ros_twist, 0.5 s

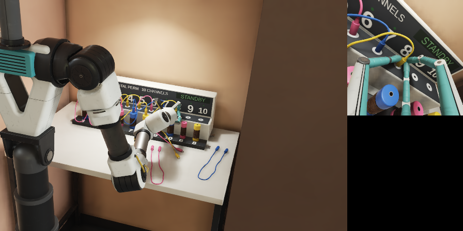R 722 -309 113, 97 -5 -25, -1 -98 18, 10, tips 0 -17 197, 7 7 197, -4 6 198. Base. Camera -886 -646 864, 88 19 -43, 25 -97 8

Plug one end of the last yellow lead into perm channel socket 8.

twist: {linear: {x: -0.060, y: 0.005, z: 0.029}, angular: {x: 0.00, y: 0.00, z: 0.00}}
gripper: {position: 0.016}
thumb: {thumb_x: 0.000, thumb_y: -0.003, thumb_z: -0.002}
index: {index_x: 0.009, index_y: 0.005, index_z: 0.000}
middle: {middle_x: -0.010, middle_y: 0.002, middle_z: -0.002}
cmd_vel: {linear: {x: 0.000, y: 0.000}, angular: {z: 0.000}}
